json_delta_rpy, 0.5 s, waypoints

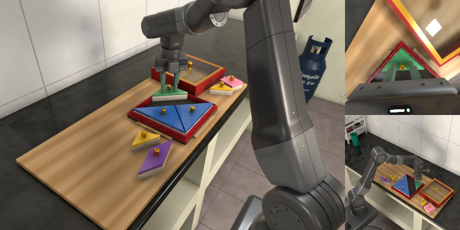R 567 -259 69, 0 0 -100, -65 -76 0, 35. Base. Camera 131 382 521, 43 -67 -60, -81 -58 6

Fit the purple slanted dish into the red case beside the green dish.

{"arm": {"position": {"x": -2.7, "y": 4.9, "z": 18.3}, "rotation": {"roll": 0.1, "pitch": 0.0, "yaw": 0.0}, "grip": 0.32}, "base": {"forward": 0.0, "left": 0.2, "turn_left": 0.0}}
